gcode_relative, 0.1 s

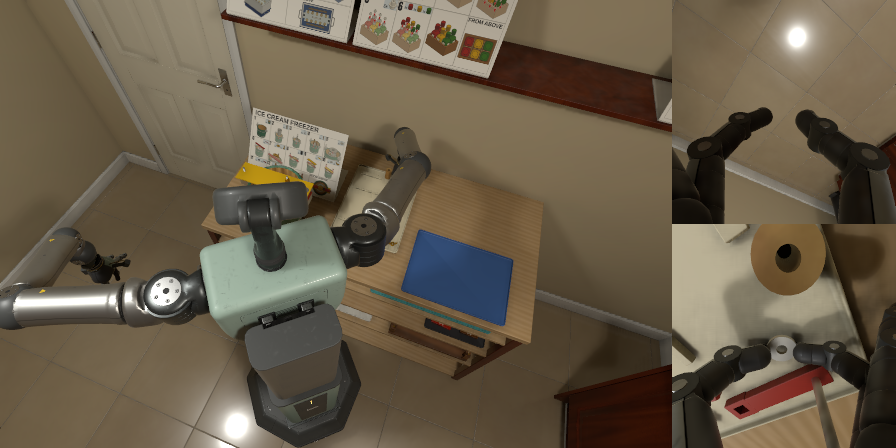R 524 -635 12, 0 -3 -100, 43 -90 3, 16, tips 0 -19 129, 23 87 142, 0 15 130, -23 83 142. L 420 544 52, 1 1 -100, -99 15 -1, 19, tips 0 19 145, 23 -102 129, 0 -17 147, -23 -103 129. Base. Camera -336 11 1327, 49 -20 -85, -34 -94 3

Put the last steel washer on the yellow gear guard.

T1 G91 G1 X1.7 Y3.6 Z8.8 A0.0 B-0.4 C1.0 S1.3
T2 G91 G1 X0.0 Y0.0 Z0.0 A0.0 B0.0 C0.0 S19.1
